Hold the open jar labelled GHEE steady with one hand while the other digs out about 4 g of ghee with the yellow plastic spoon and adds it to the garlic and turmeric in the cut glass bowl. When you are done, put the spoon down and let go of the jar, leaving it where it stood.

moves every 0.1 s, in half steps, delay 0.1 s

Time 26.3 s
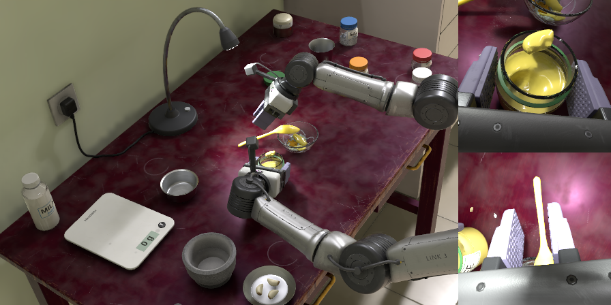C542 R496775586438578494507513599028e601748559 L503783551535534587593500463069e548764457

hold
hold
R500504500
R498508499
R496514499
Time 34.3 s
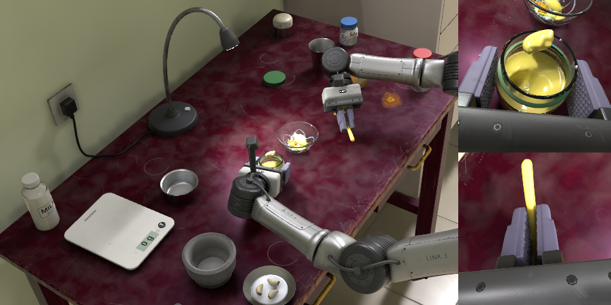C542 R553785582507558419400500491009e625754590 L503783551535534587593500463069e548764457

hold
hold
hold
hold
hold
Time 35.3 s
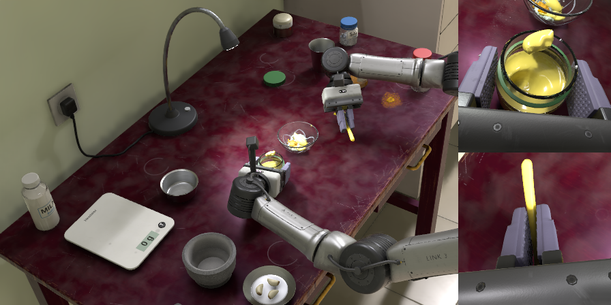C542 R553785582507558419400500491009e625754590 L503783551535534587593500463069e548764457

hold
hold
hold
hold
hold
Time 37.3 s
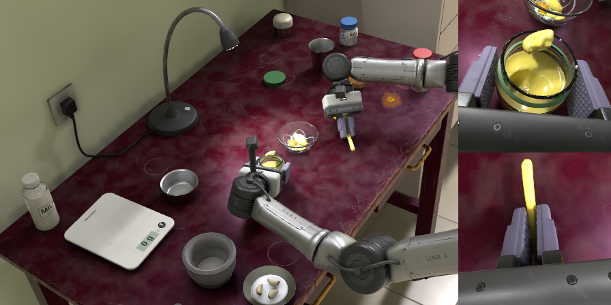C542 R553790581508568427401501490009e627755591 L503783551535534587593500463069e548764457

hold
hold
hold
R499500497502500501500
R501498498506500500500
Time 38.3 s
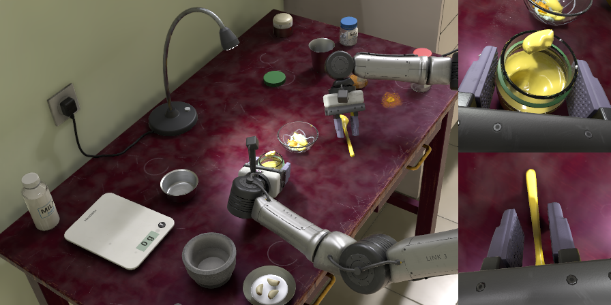C542 R553788580506581442401500490028e630754593 L503783551535534587593500463069e548764457

R500486496532500505500
R501490496533500504500
R501494498533500504500
R500498500533500504500
R497500501533500504500
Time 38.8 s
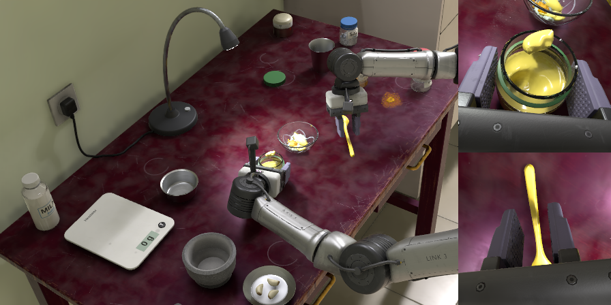C542 R553785579503595470401500490028e633752597 L503783551535534587593500463069e548764457

R497500501533500504500
R499500502533500504500
R501500503535498504500
R499500502535498504500
R500500500533500504500
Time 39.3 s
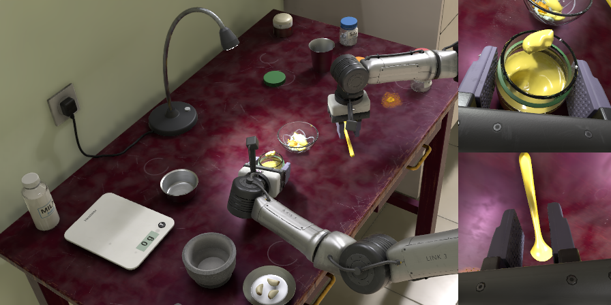C542 R553785580499600502401500489028e632750598 L503783551535534587593500463069e548764457

R500500500533500504500
R499500502533500504500e492488499
R499498502533500504500
R500498500528500504500
R500498500525500503500
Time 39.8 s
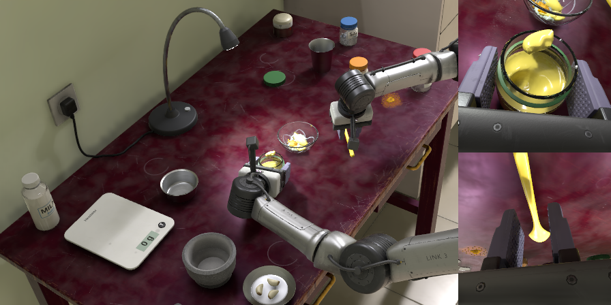C542 R552785580496595532401500489028e630747597 L503783551535534587593500463069e548764457

R500498500518500502500
R500498500512500502500
hold
hold
hold
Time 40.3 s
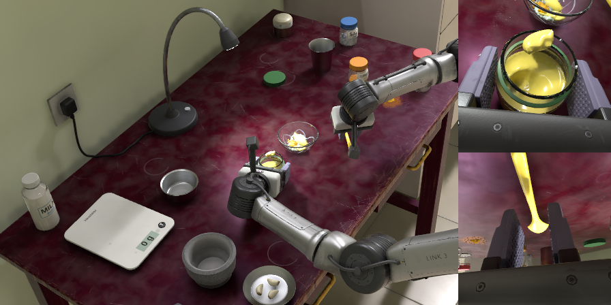C542 R552785580495590544401499489028e628747596 L503783551535534587593500463069e548764457

R500506500
R502510501
R502514501501502498500
R502518501498504499500
R500522500498504499500
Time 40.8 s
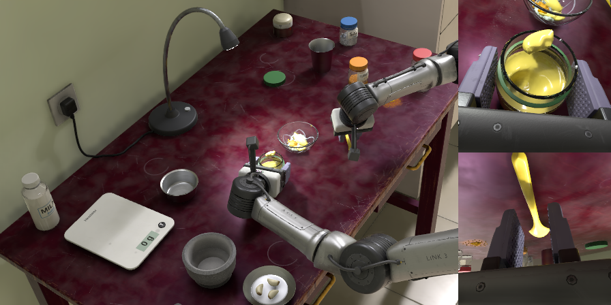C542 R553787580496590544401500490028e628747596 L503783551535534587593500463069e548764457

R502522501500504500500
R502520501
R500514500500500500497
R500508500
hold
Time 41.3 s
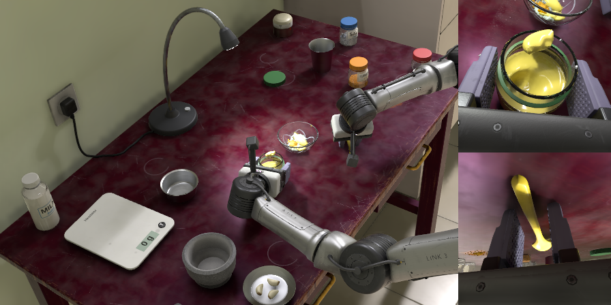C542 R553792580497590543400500492028e629750595 L503783551535534587593500463069e548764457

hold
hold
R498504499500500500497
hold
R500504500500500500497
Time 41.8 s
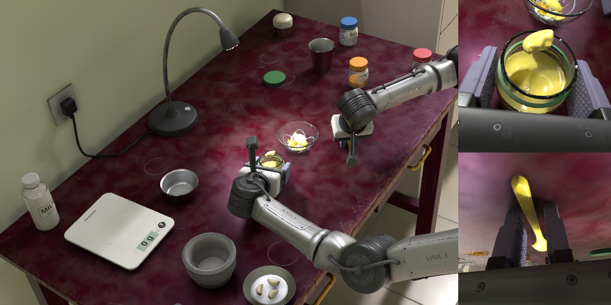C542 R553792580497590543400500492022e629750595 L503783551535534587593500463069e548764457

hold
R500504500500500500497
hold
R500504500500500500497
hold
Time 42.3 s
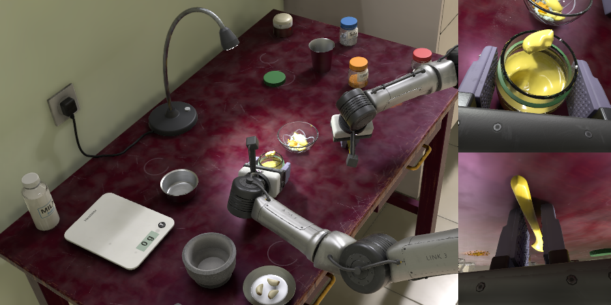C542 R553792580497590543400500492014e629750595 L503783551535534587593500463069e548764457

R501504498500500500497
hold
R501504498500500500497
hold
hold
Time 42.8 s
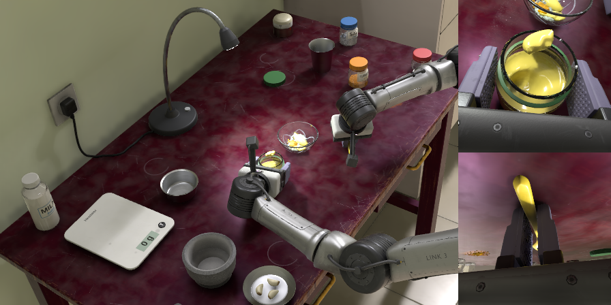C542 R553792580497590543400500492010e628750595 L503783551535534587593500463069e548764457

hold
R500500500
R500498500
R501490498497502501500
R499480497495502502500e500488506
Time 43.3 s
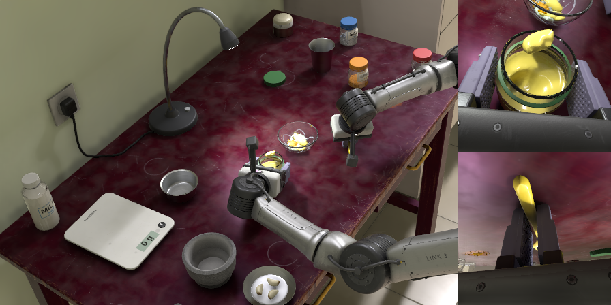C542 R553792580497590543400500492010e628750595 L503783551535534587593500463069e548764457

R497470497490502503500e499484508
R495464496486504503500
R492458493481506506500
R488452491476508506500
R484450490472510507500
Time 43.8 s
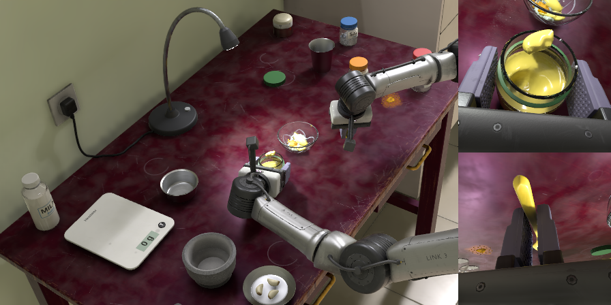C542 R551782579494595531400495497010e629747596 L503783551535534587593500463069e548764457

R481452487469512508500
R478456483467512509500
R476460483467510509500
R473464481467510509500
R470466483467510509500e488494493
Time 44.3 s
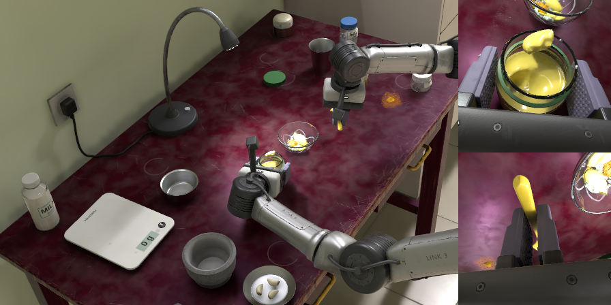C542 R545770575488599502401488510010e627746596 L503783551535534587593500463069e548764457

R470466483467510509500
R470462483469512510500
R471464481469512510500
R470464483467510509500
R470466483467510509500
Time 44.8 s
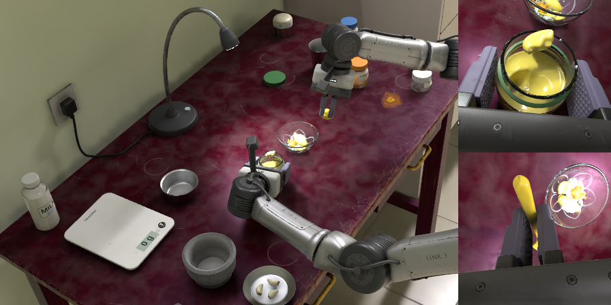C542 R537760570478594473404484525010e623745593 L503783551535534587593500463069e548764457

R470464483469510510500
R469466480467512509500
R463468478467512509500
R460474477469510510500
R457476473469510510500
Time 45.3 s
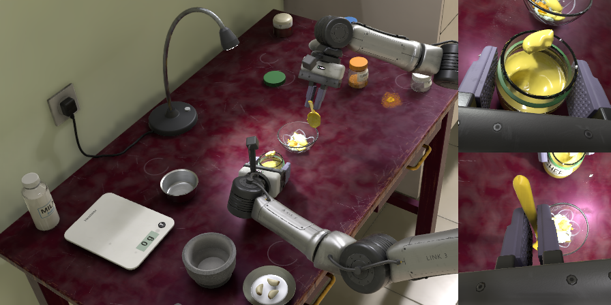C542 R528750565466579449409486539010e619746588 L503783551535534587593500463069e548764457

R455478473467512509500
R451478471467512509500
R449480471467510509500
R449480471469510510500
R455482473471510509500
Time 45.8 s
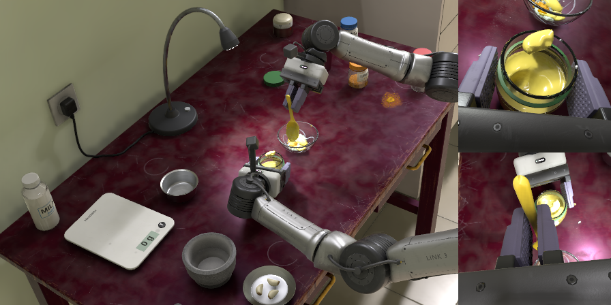C542 R514744557454557431414493551010e612747580 L503783551535534587593500463069e548764457

R458484476474510507500
R465486481478508507500
R473488486483506506500
R483492489488504504500
R489496494493504502500
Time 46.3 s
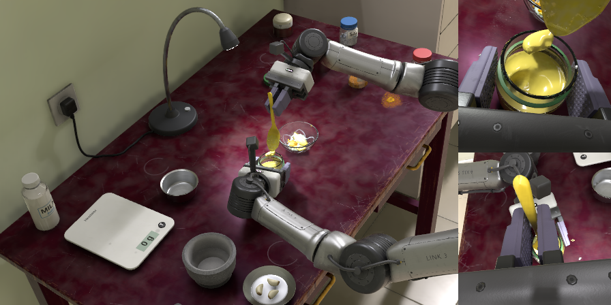C542 R504740552446538425419499558010e606747572 L503783551535534587593500463069e548764457

R494498498
hold
hold
hold
R500504500500498500500
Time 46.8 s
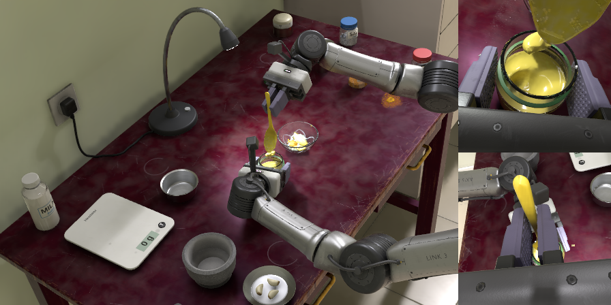C542 R503740551445536425419500559010e606747571 L503783551535534587593500463069e548764457

R501510498499496502500
R503514499499496502500
R502520501500496500500
R500522500
R500522500500498500500
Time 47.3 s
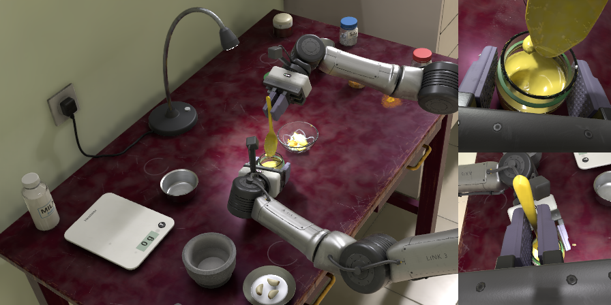C542 R504744551447536423418499557010e606747570 L503783551535534587593500463069e548764457

R500522500
R500522500
R500522500
R500522500
R501520498
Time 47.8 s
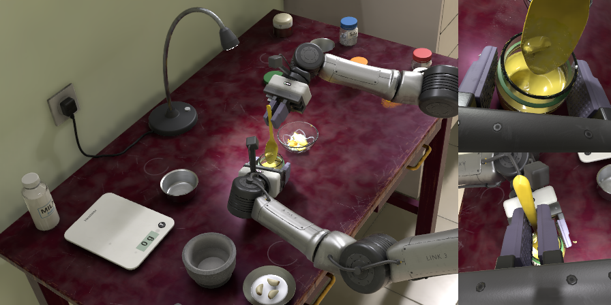C542 R503750551447536423417499556010e606749569 L503783551535534587593500463069e548764457

R501516498
R500510500
R499506502
hold
hold
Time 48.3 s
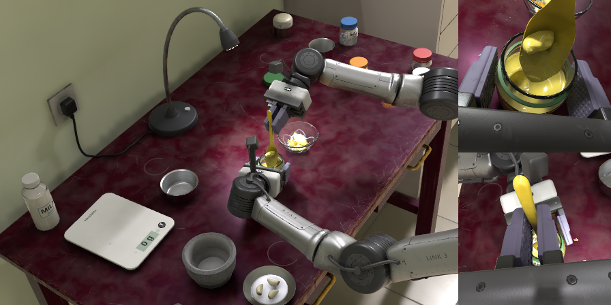C542 R503753551447536423417499556010e606750568 L503783551535534587593500463069e548764457

hold
R500504500
R500506500
R500512500
R502516501499500502500
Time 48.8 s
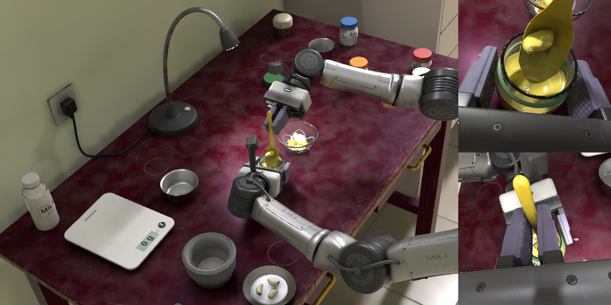C542 R503754551447536423417499556010e606751568 L503783551535534587593500463069e548764457

R502518501
R501518503497500501500
R501516503497500501500
R503514503497500503500
hold
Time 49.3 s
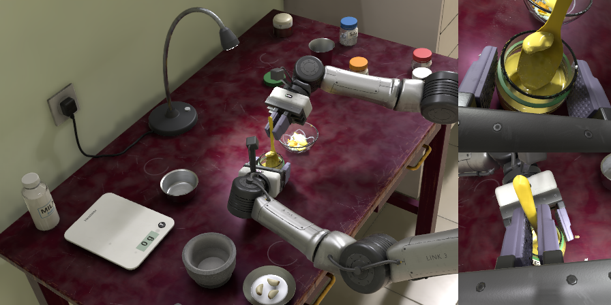C542 R504758552447534422417499556010e607753567 L503783551535534587593500463069e548764457

R502506501
hold
hold
hold
hold
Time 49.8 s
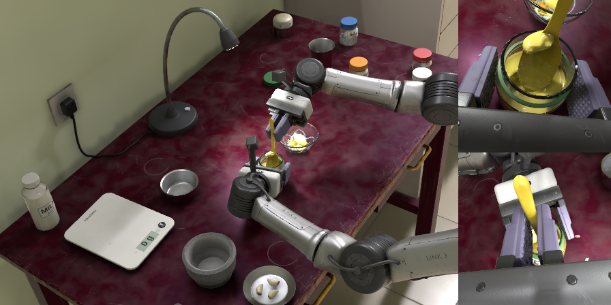C542 R504759552446533422417498556010e607754567 L503783551535534587593500463069e548764457

hold
hold
hold
R501500503497500501500
R503502503494500504500
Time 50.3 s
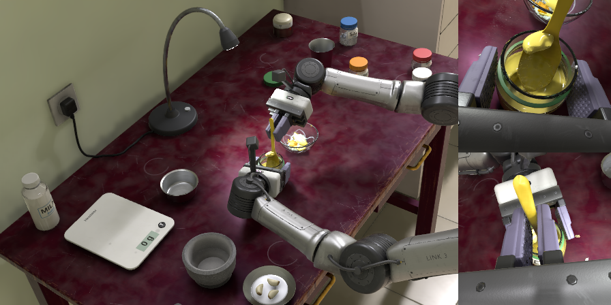C542 R504759552446532422417498556010e607754567 L503783551535534587593500463069e548764457

R504506506491500507500
R505508508486500510500
R505510508483500511500
R505510508480500514500
R507508509480500514500
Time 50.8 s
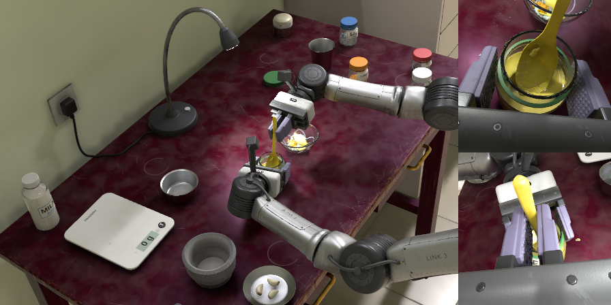C542 R505761554444518419417498556010e609756566 L503783551535534587593500463069e548764457

R508508507482500515500
R506502507484500513500
R504498506486500510500
R504488506490500505500
R504482506495500502500
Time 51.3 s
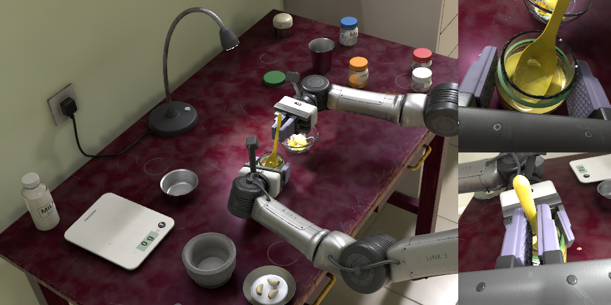C542 R507762556443499418418497557010e609759564 L503783551535534587593500463069e548764457

R504480506
R503480503
R502484501
R499490502
R500494500
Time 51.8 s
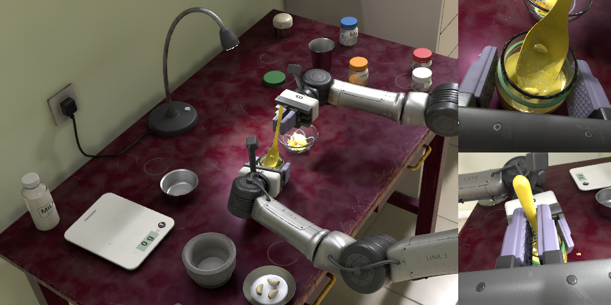C542 R508757557443498418418497557010e610760565 L503783551535534587593500463069e548764457

R500496500502500501500
hold
hold
hold
R499500497503500497500e501496509
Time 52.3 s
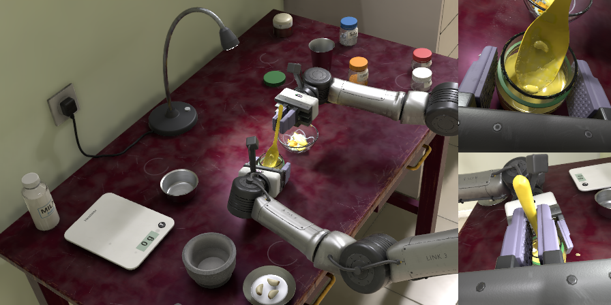C542 R508756557443498418418497557010e610760565 L503783551535534587593500463069e548764457

R497500497507500494500
R496500494512500490500
R493502489518500485500
R490504486523500485500
R490506488523500485500
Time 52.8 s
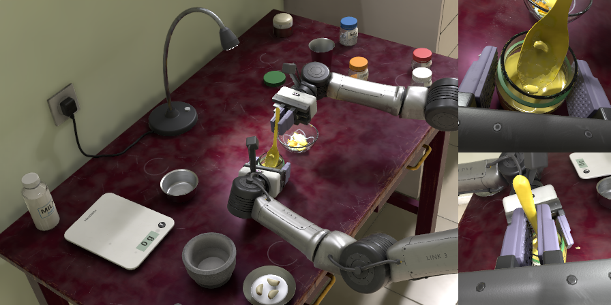C542 R506757555444513418418498557010e610758567 L503783551535534587593500463069e548763457

R493510491517500489500
R496516492509500493500
R500518496501500498500
R502516501494500504500
R504516506488500508500
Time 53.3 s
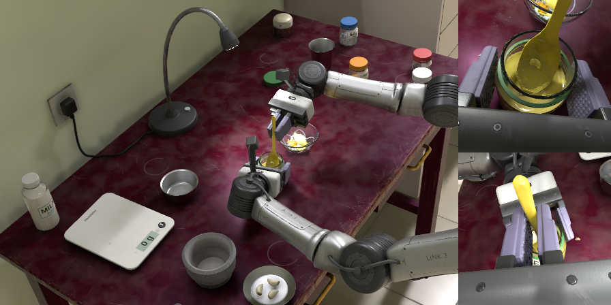C542 R505760553445524420417498556010e609755567 L503783551535534587593500463069e548763457

R505512508483500513500
R507510509480500514500
R507508509480500514500
R505500508483500513500
R504494506488500510500
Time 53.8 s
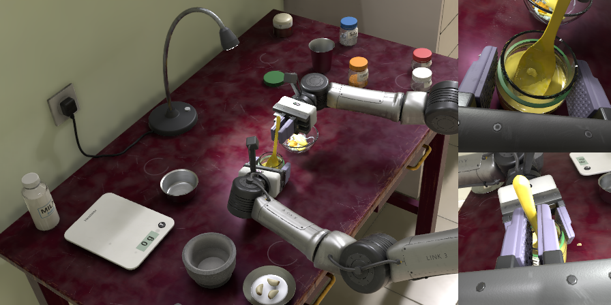C542 R507763555443504418418498557010e610759565 L503783551535534587593500463069e548763457

R504486506492500505500
R506478507494500504500
R506476507497500503500
R504480506497500501500
R502484505
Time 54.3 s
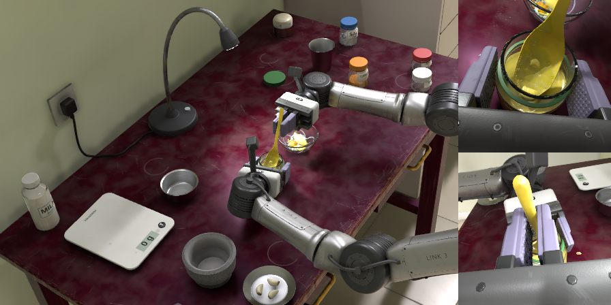C542 R508758557443496418418497557010e610760565 L503783551535534587593500463069e548763457

R501490503
R502494501499500502500
R500498500
hold
hold
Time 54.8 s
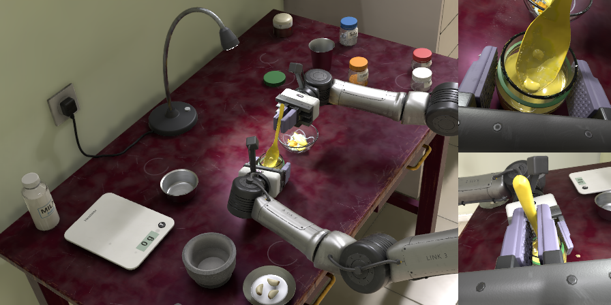C542 R508756558443495418418497557010e611760565 L503783551535534587593500463069e548763457

hold
hold
hold
hold
hold
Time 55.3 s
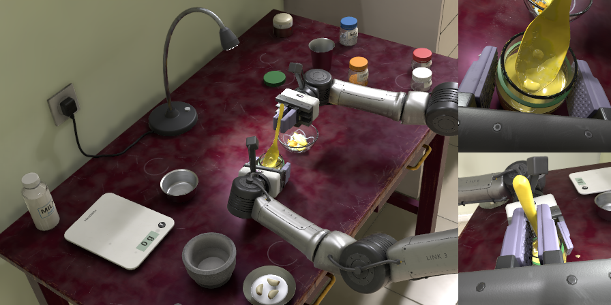C542 R508756558443495418418497557010e610760565 L503783551535534587593500463069e548763457

R500500500501500496500
R497500497503502492500
R493500495505506487500
R491502495508510479500
R489502494510512474500
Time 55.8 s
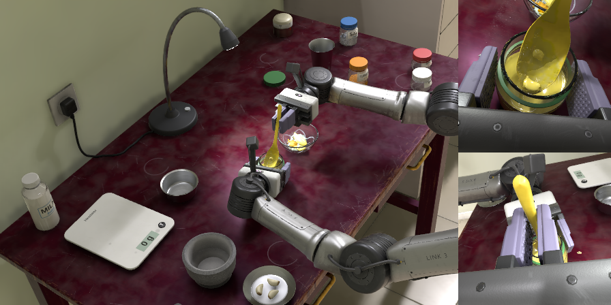C542 R507756557441501420420502559010e611760566 L503783551535534587593500463069e548763457

R488502491510512472500
R486506491510510474500
R488510493508510477500
R491514495508506484500
R496518494506504489500
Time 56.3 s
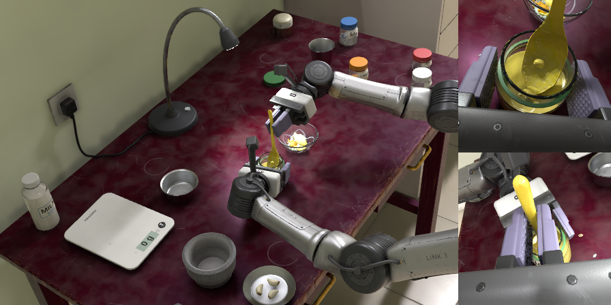C542 R504758555436523427428514568010e612760568 L503783551535534587593500463069e548763457

R501520496500502496500
R505520498495502502500
R508518503492502510500
R509514505488502515500
R509512505484504515500
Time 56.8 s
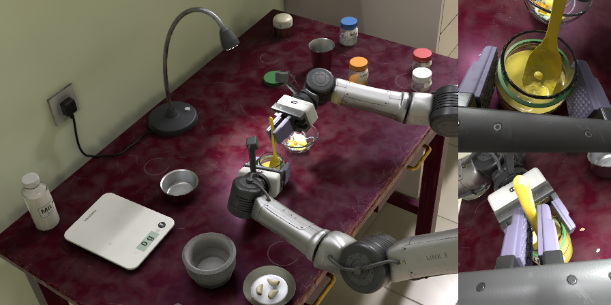C542 R505763555434520428429515569010e613762566 L503783551535534587593500463069e548763457

R509508505483504517500
R509504505483504517500
R506500507486504514500
R504492506490502509500
R502484507493502506500
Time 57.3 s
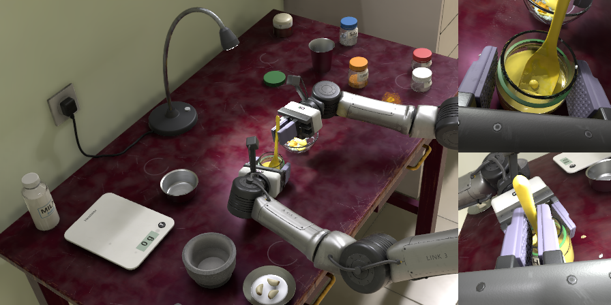C542 R507764556430499429429515569010e616769562 L503783551535534587593500463069e548763457

R502478507e503498510
R501476509497500503500e501496513
R500478511e499494508
R499480508
R500484506499500502500
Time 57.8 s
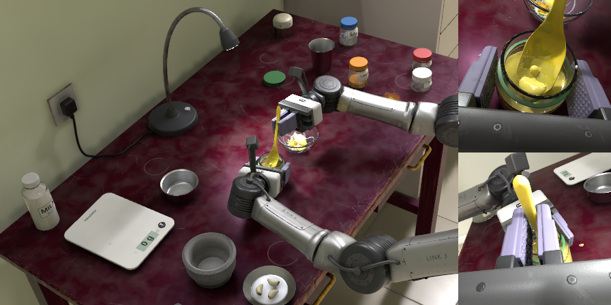C542 R507758559430495429429515569010e616768564 L503783551535534587593500463069e548764457

R500490504
hold
hold
hold
hold
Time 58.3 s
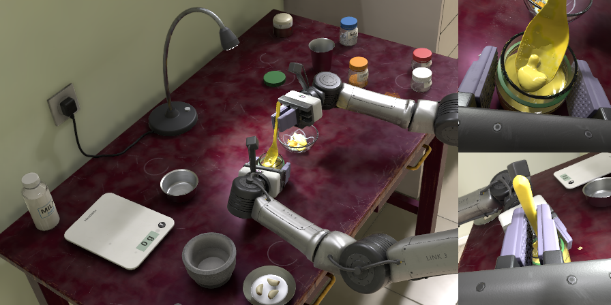C542 R507757559430494429429514569010e616768564 L503783551535534587593500463069e548764457

hold
hold
R501496503497500501500
R502492505497502503500
R505484508495502507500
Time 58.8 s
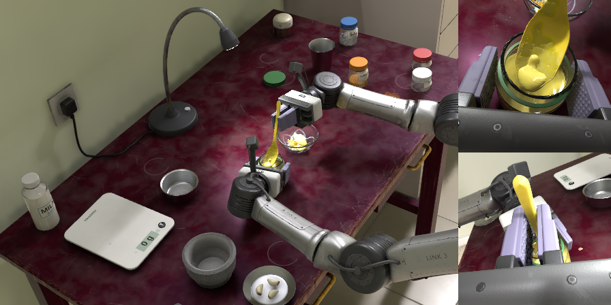C542 R507756560430493429429515569010e616768564 L503783551535534587593500463069e548764457

R508478512495502509500
R512470513500502506500
R515464516508500503500
R517466517519500501500
R521472518527500497500
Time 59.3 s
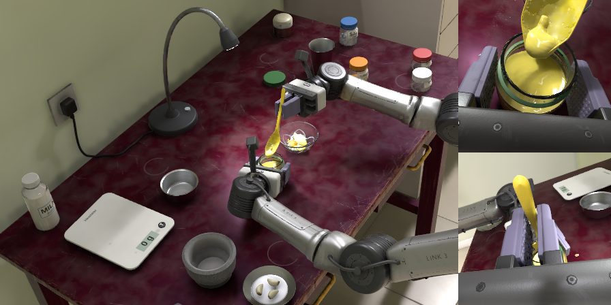C542 R510748563429491430430510570010e618768566 L503783551535534587593500463069e548764457

R527480519531498497500
R529490519534498495500
R531500520534498493500
R531506520534498493500
R528508517534498495500
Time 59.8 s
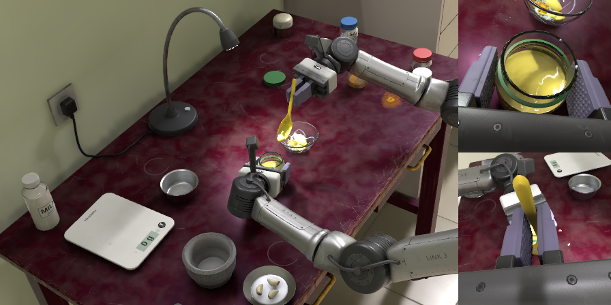C542 R518745568430517430429491570010e623766577 L503783551535534587593500463069e548764457

R523510508534498495500
R516512502536498496500
R510512495536498494500
R508514490534500493500
R504516489534500495500
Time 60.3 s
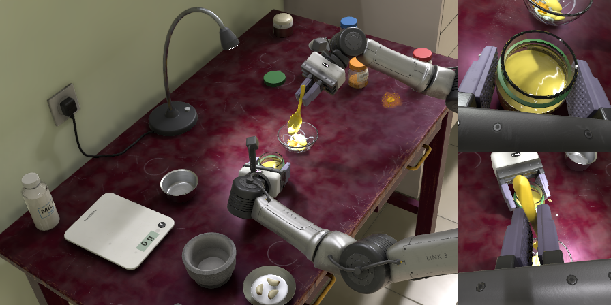C542 R523748569433542440427473562010e627763585 L503783551535534587593500463069e548764457

R502520488534498495500
R503522486534498493500
R502528484534498493500
R501534479534498495500
R500540477534500495500
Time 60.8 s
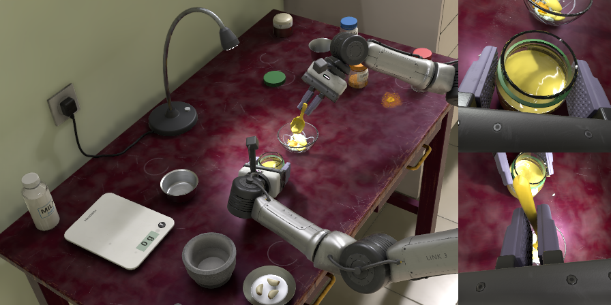C542 R523755565436563456424458550010e627760587 L503783551535534587593500463069e548764457

R498542476534500493500
R498544476534498493500
R498546476534498495500e493498495
R497546480529500496500
R497540484523500496500
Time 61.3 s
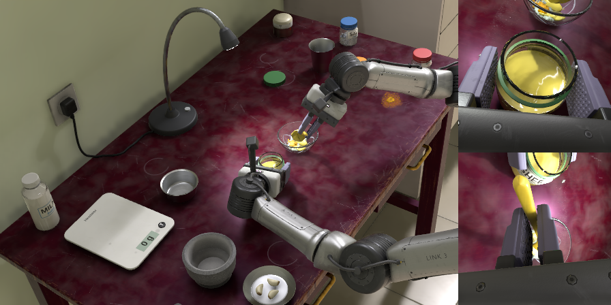C542 R523767559440577478421448534010e626760586 L503783551535534587593500463069e548764457

R497530486514498497500
R498522489507498498500
R498516495
R499510497
R500504500
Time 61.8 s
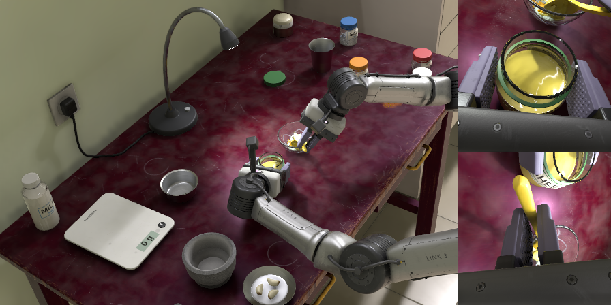C542 R522774556442580486420447528010e624761583 L503783551535534587593500463069e548764457

R503502503
R504502506
R507502509
R508502512500502500500
R508502512
